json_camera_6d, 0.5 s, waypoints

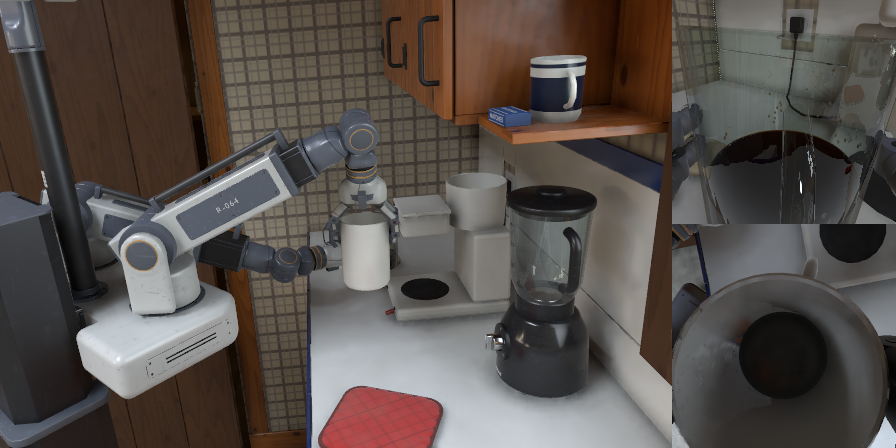R 62 22 1179, 9 78 62, 99 -3 -10, 92, tips 0 -58 145, 12 50 147, -12 52 147. L 91 55 1477, 87 -18 47, 50 26 -83, 107, tips 0 64 146, 12 -60 147, -12 -60 147. Camera 686, -7 -94 -34
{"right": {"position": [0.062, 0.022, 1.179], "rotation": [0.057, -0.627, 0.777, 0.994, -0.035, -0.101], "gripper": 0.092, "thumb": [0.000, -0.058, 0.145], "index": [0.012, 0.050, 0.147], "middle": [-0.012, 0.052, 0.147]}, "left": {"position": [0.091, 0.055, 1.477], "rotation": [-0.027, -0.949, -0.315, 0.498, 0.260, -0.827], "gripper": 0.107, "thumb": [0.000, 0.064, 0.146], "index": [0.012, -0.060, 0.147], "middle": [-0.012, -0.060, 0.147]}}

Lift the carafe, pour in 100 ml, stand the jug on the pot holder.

{"right": {"position": [0.076, 0.099, 1.079], "rotation": [0.129, -0.628, 0.767, 0.981, -0.033, -0.192], "gripper": 0.077, "thumb": [0.000, -0.025, 0.144], "index": [0.012, 0.024, 0.145], "middle": [-0.012, 0.025, 0.145]}, "left": {"position": [0.134, 0.077, 1.445], "rotation": [-0.030, -0.950, -0.312, 0.513, 0.253, -0.820], "gripper": 0.092, "thumb": [0.000, 0.034, 0.147], "index": [0.012, -0.035, 0.148], "middle": [-0.012, -0.034, 0.148]}}
